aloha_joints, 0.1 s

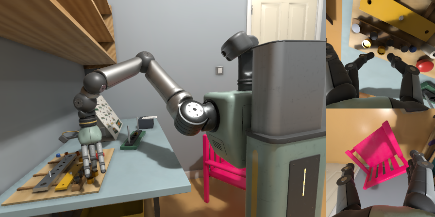R joints -18 141 18 96 -74 46 30, 485 -429 134, 0 0 -100, 0 100 0, 126, tips 0 -75 145, 23 74 147, 0 74 147, -23 74 147. L joints 135 15 77 121 59 37 -52, 133 603 53, -6 -1 -100, 98 19 -6, 30, tips 0 25 145, 23 -103 129, 0 -23 147, -23 -103 129. Torso joints 445. Base. Camera -491 492 338, 95 -26 -15, -27 -96 -6
[2.364, 0.265, 1.342, 2.119, 1.033, 0.653, -0.901, 0.24, 0.000, 0.025, 0.145, 0.023, -0.103, 0.129, 0.000, -0.023, 0.147, -0.023, -0.103, 0.129, -0.311, 2.458, 0.309, 1.684, -1.290, 0.807, 0.522, 1.00, 0.000, -0.075, 0.145, 0.023, 0.074, 0.147, 0.000, 0.074, 0.147, -0.023, 0.074, 0.147, 0.445, 0.000, 0.000, 0.000]

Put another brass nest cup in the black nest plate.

[2.358, 0.273, 1.351, 2.120, 1.030, 0.642, -0.902, 0.24, 0.000, 0.025, 0.145, 0.023, -0.102, 0.130, 0.000, -0.023, 0.147, -0.023, -0.103, 0.129, -0.311, 2.459, 0.309, 1.684, -1.290, 0.807, 0.522, 1.00, 0.000, -0.075, 0.145, 0.023, 0.074, 0.147, 0.000, 0.074, 0.147, -0.023, 0.074, 0.147, 0.445, 0.000, 0.000, 0.000]
